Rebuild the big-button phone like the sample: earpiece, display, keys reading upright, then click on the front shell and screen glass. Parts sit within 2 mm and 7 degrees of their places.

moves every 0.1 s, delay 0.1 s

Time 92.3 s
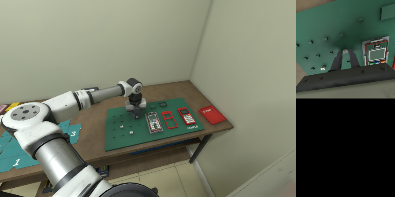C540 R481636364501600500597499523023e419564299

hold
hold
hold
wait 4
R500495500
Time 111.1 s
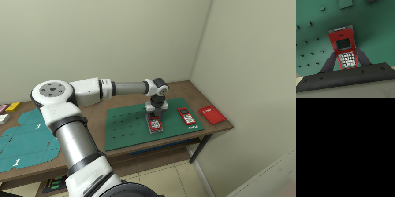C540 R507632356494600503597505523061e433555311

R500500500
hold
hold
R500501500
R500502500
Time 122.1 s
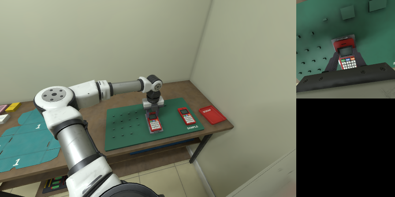C540 R505632363501600500597499523037e431559312

hold
R500502500
R500505500
R500507500
R500508500
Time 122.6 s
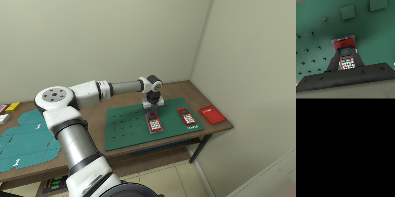C540 R505633363501600500597499523037e431560312

R500509500
R500512500
hold
hold
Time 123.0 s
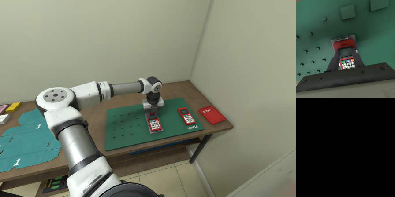C540 R505634364501600501597499523037e431561312

R500506500
R501500499
R501487498
R502473496500500500540
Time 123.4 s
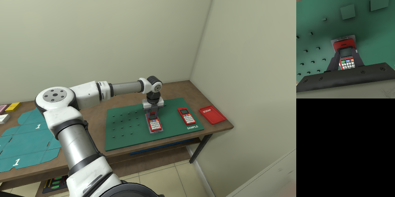C540 R505633363501600500597499523037e431560312

R502462491500500500540e500476491
R503458486500500501540e500476490
R505462484500500501540e497491493
R504470484500500500540e496500496
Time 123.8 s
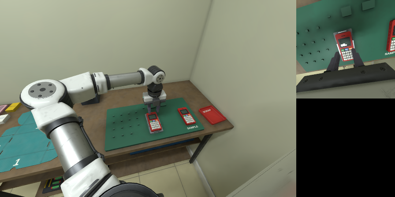C540 R506615357500600500597500523050e431552308

R502479489500500500540e497498496
R502487493
R502494496
hold
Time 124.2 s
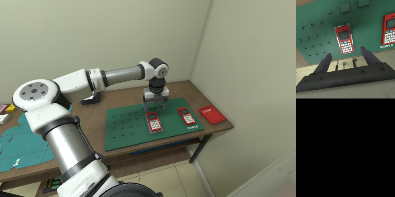C540 R507608354500600501597500523090e430550307

hold
hold
hold
hold
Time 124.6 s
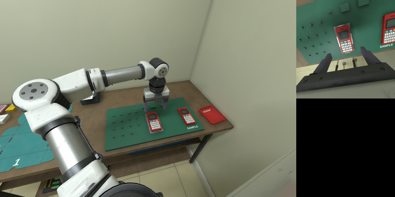C540 R507609354500600500597500523090e430550307

hold
hold
hold
hold
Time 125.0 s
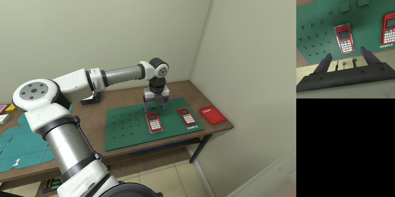C540 R507609354500600500597500523090e430551307

done
